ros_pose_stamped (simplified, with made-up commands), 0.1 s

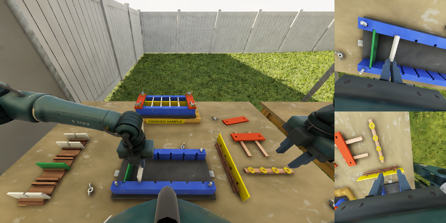R 298 -366 217, 1 0 -100, -100 0 -1, 36. L 331 102 110, -1 0 -100, -2 -100 0, 5. Base. Head 0 38. Camera 116 0 534, 79 0 -62, 0 -100 0
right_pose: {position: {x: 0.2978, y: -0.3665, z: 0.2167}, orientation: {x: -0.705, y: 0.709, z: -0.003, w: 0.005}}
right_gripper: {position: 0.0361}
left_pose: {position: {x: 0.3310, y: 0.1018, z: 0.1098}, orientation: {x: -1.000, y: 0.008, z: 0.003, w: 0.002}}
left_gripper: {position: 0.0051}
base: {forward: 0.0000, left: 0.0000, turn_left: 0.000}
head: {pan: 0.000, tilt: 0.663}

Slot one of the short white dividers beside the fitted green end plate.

right_pose: {position: {x: 0.2978, y: -0.3666, z: 0.2163}, orientation: {x: -0.705, y: 0.709, z: -0.003, w: 0.005}}
left_pose: {position: {x: 0.3308, y: 0.1019, z: 0.0939}, orientation: {x: -1.000, y: 0.008, z: 0.003, w: 0.002}}
left_gripper: {position: 0.0001}
base: {forward: -0.0001, left: 0.0000, turn_left: 0.000}
